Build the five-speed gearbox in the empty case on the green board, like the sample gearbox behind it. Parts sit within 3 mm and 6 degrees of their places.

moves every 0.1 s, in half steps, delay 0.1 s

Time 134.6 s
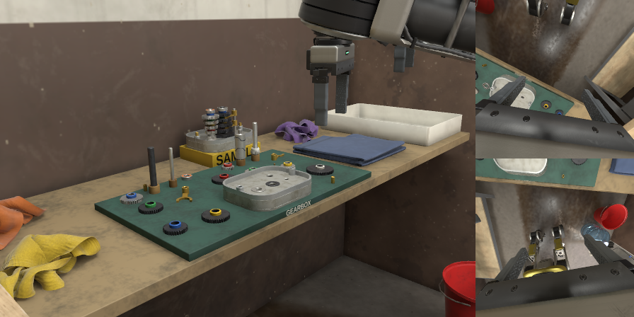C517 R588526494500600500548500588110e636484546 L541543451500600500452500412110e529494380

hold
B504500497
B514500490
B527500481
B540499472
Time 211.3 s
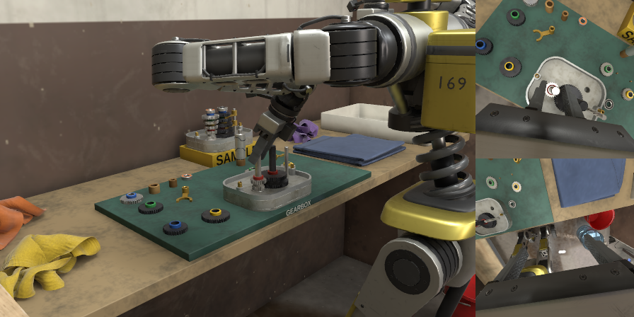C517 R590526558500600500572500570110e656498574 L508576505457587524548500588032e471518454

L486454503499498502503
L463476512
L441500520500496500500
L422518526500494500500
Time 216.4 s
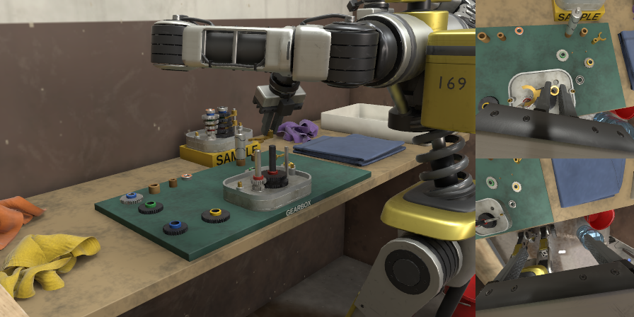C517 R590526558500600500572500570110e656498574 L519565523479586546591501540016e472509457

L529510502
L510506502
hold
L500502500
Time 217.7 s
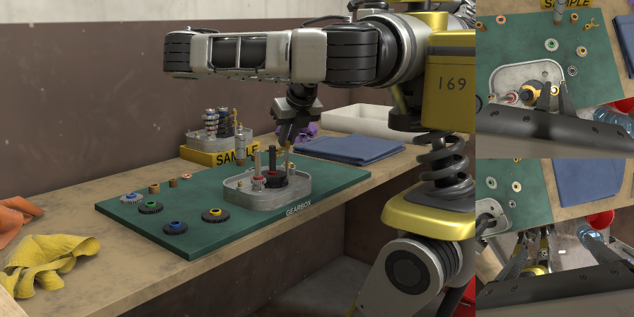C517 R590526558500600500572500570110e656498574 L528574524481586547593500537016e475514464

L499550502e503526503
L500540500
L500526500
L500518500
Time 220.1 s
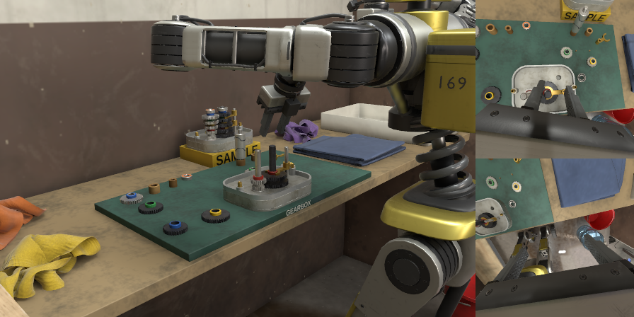C517 R590526558500600500572500570110e656498574 L517565517474586543586500552040e472509455

L447518465500462500500e492504469
L453518465499464502500
L456518464499464502500
L458518463500464500500
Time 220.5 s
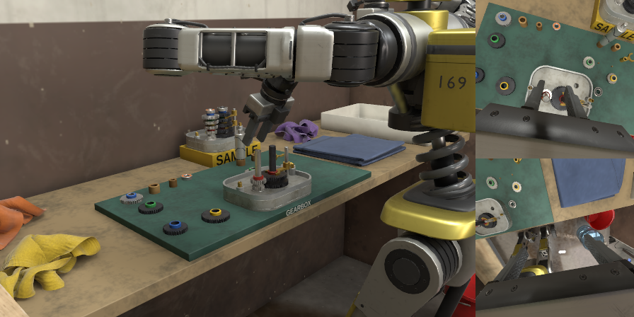C517 R590526558500600500572500570110e656498574 L507568511465587536571500570040e469510447

L460516464500464500500
L463516462500464500500
L464516461500462500500
L467516457500462500500
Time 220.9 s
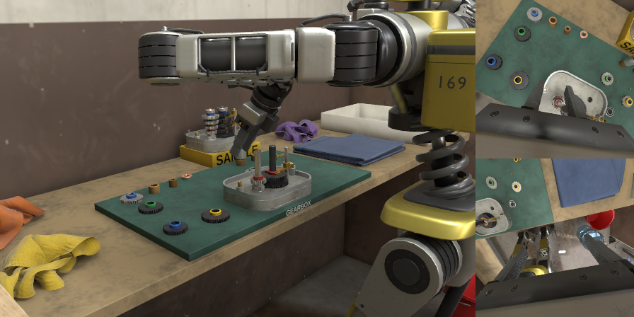C517 R590526558500600500572500570110e656498574 L497572502456587524547500588040e468514441

L468516454499464502500e495504473
L468520449499464502500
L465524446500464500500
L464536442500464500500
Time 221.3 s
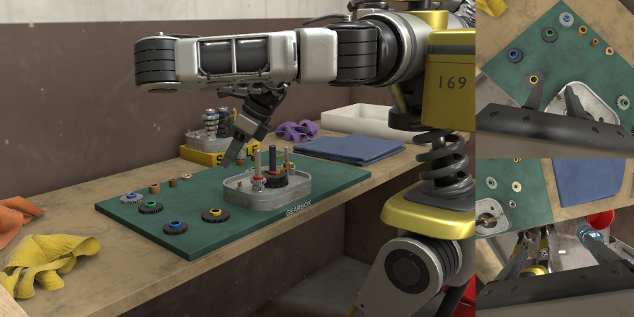C517 R590526558500600500572500570110e656498574 L490576492451586511522500598040e468516435

L463546439500468500500
L471554453500476500500
L483554472500486500500
L493540489
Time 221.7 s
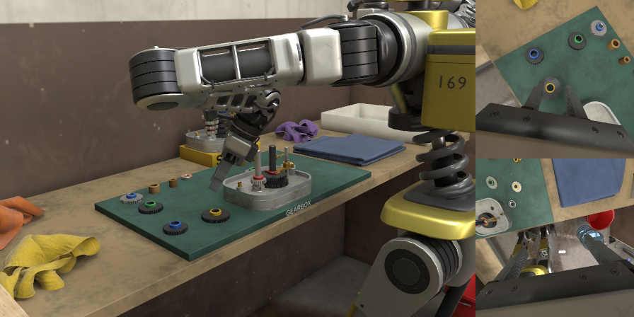C517 R590526558500600500572500570110e656498574 L483587481450587501501500600040e468520425

L499522497
L500508500500500500500
hold
hold
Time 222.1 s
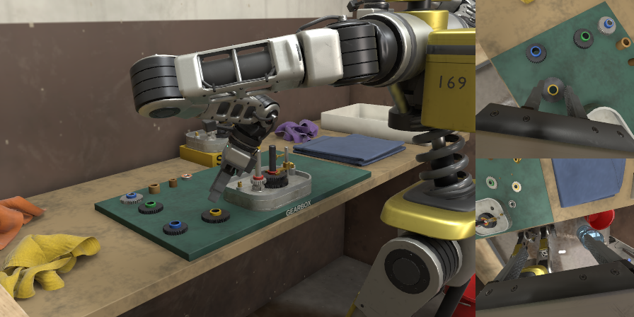C517 R590526558500600500572500570110e656498574 L483591480450586500500500600040e469523424

L500512500
L499526502e500508506
L499536502e499508513
L500536500e501512509
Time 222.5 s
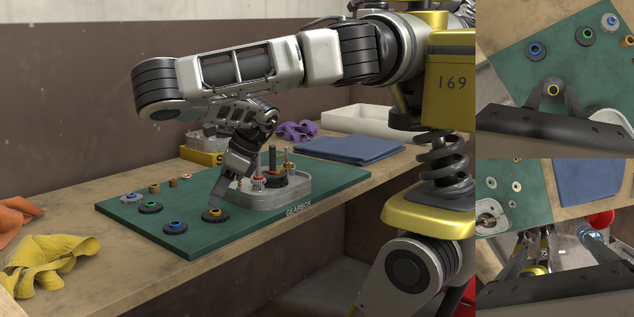C517 R590526558500600500572500570110e656498574 L483595480450586500500500600040e469524425

L500526500
L502516501
hold
L500502500
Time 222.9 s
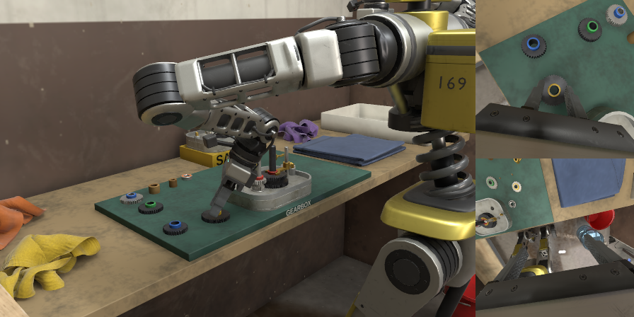C517 R590526558500600500572500570110e656498574 L483599480450586500500500600040e469526427

hold
hold
L500500500500500500460
hold
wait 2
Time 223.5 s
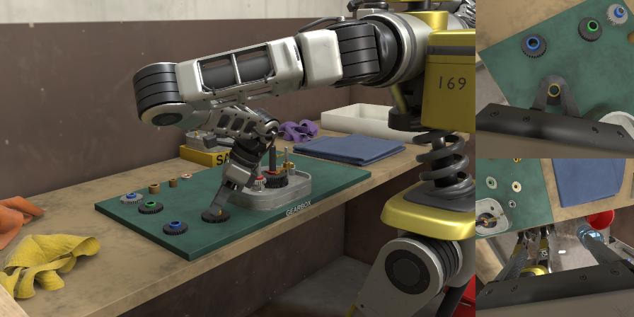C517 R590526558500600500572500570110e656498574 L483600480450586500500500600024e469527427

L500492500
L500476500
L499452502500502500500
L503430503500508500500
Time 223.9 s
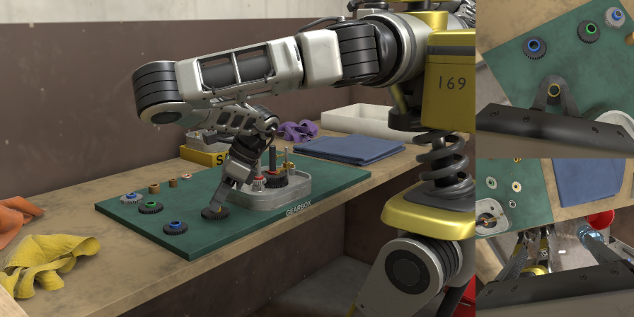C517 R590526558500600500572500570110e656498574 L483596480450587500500500600024e469526426

L508414507500516500500
L515406516500524500500e495450490
L521410523500530500500
L527420530499536502500
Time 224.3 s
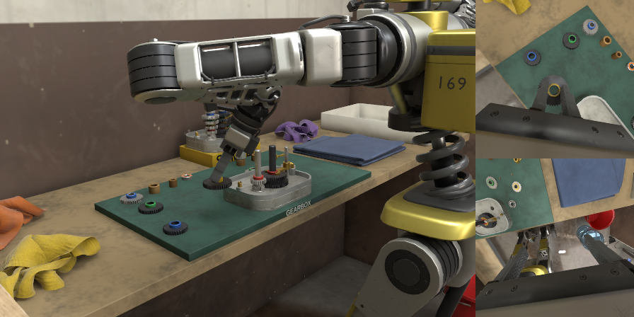C517 R590526558500600500572500570110e656498574 L485581482451587506511500599024e468518423

L531436535499536502500
L524462528500524500500
L510488514
hold
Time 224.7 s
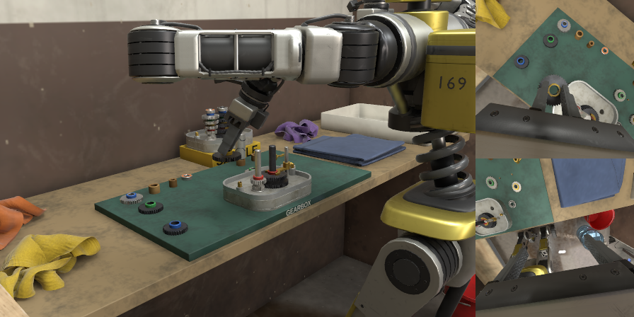C517 R590526559500600500572500570110e656498574 L490567488453587517534500594024e468511426

L500500500
hold
hold
L514496514500502500500
L532492529500506500500
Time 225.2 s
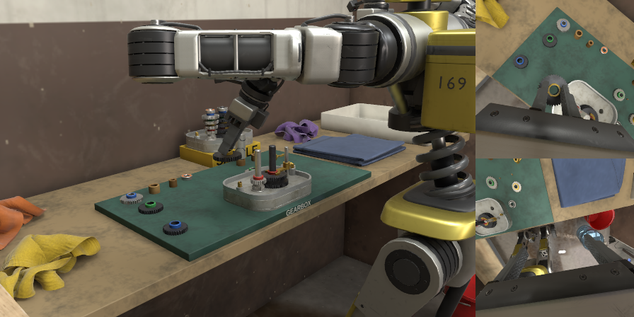C517 R590526558500600500572500570110e656498574 L491567489453587517534500594024e468511426

L549486546499518502500e501484575
L560484557500530500500
L562484558500536500500
L558484556500536500500
